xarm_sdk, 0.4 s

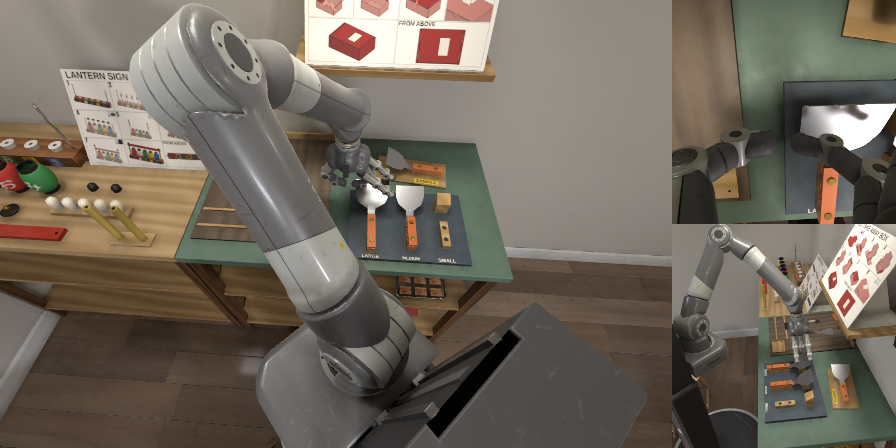R 436 -304 91, 5 -12 -99, -73 -68 4, 13, tips 0 -20 157, 30 122 159, 0 17 160, -30 125 157. Base. Head -40 56. Camera -5 111 771, 43 -36 -83, -64 -77 0
arm.set_servo_cartesian([435.6, -303.6, 91.2, 177.6, -6.9, -47.0])
arm.set_gripper_position(73)
arm.move_thumb(0.0, -19.6, 157.5)
arm.move_index(30.3, 122.5, 159.0)
arm.move_middle(0.0, 16.7, 159.9)
arm.move_ring(-30.3, 124.6, 157.1)
base.move(0.0, 0.0, 0.0)
head.move(-39.6, 55.8)

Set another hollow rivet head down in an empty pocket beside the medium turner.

arm.set_servo_cartesian([525.5, -270.7, 91.4, 177.3, -10.1, -48.5])
arm.move_thumb(0.0, -19.2, 157.7)
arm.move_index(30.3, 125.3, 156.2)
arm.move_middle(0.0, 16.6, 160.0)
arm.move_ring(-30.3, 124.6, 156.4)
